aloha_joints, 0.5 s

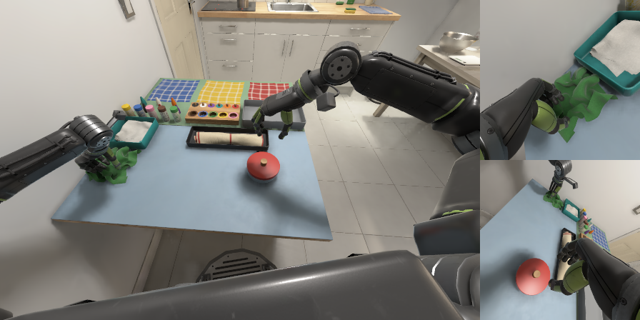R joints 95 58 -82 113 104 -64 -11, 433 -150 189, -1 0 -100, 41 91 -1, 48, tips 15 15 125, 21 78 125, 4 79 125, -12 78 122, -28 81 109. L joints 71 60 -77 100 45 -98 106, 498 405 46, -1 -1 -100, -36 -93 1, 36, tips 14 -21 124, 21 -72 126, 3 -72 125, -13 -72 122, -28 -74 109. Torso joints 336. Base. Camera 96 -10 517, 60 -9 -79, -14 -99 0
[1.233, 1.047, -1.352, 1.745, 0.786, -1.718, 1.852, 0.37, 0.014, -0.021, 0.124, 0.021, -0.072, 0.126, 0.003, -0.072, 0.125, -0.013, -0.072, 0.122, -0.028, -0.074, 0.109, 1.650, 1.011, -1.426, 1.968, 1.814, -1.118, -0.193, 0.50, 0.015, 0.015, 0.125, 0.021, 0.078, 0.125, 0.004, 0.079, 0.125, -0.012, 0.078, 0.122, -0.028, 0.081, 0.109, 0.336, 0.000, 0.000, 0.000]

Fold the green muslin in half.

[1.228, 1.050, -1.354, 1.740, 0.783, -1.701, 1.838, 0.36, 0.015, -0.022, 0.124, 0.021, -0.071, 0.125, 0.004, -0.071, 0.125, -0.013, -0.072, 0.122, -0.027, -0.074, 0.109, 1.649, 1.011, -1.426, 1.967, 1.814, -1.118, -0.193, 0.51, 0.015, 0.015, 0.125, 0.021, 0.078, 0.125, 0.004, 0.079, 0.125, -0.012, 0.079, 0.122, -0.028, 0.081, 0.109, 0.336, 0.000, 0.000, 0.000]
